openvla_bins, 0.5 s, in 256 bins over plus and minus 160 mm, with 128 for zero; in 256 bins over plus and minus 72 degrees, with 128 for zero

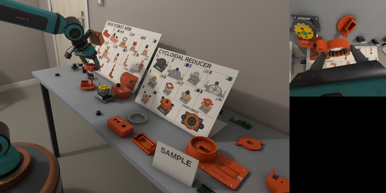R -279 -166 1075, 18 60 78, -87 -27 41, 77. Camera 508, 5 -89 -45

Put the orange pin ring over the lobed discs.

174 172 94 140 91 107 156
